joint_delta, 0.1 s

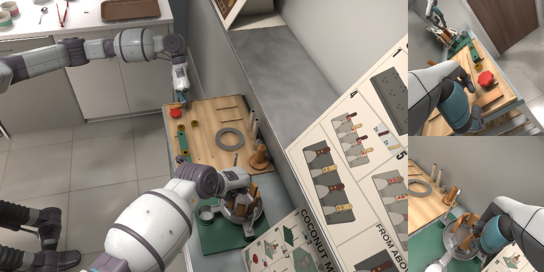R joints 131 54 -105 100 71 -48 40, 840 -241 171, 8 3 -100, 96 26 9, 0, tips 21 46 153, 25 71 155, 9 55 78. L joints 85 51 -48 79 101 -80 -72, 790 340 44, 11 -3 -99, -4 100 -3, 19, tips 24 -31 133, 25 -85 136, 8 -54 93. Torso joints 418. Base. Camera 633 -705 1027, 16 63 -76, 98 -22 2

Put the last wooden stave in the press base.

R493508501511476510521501t501511497i501491497m500500500 L495493495491486508497500t500501500m500500500 B500500500
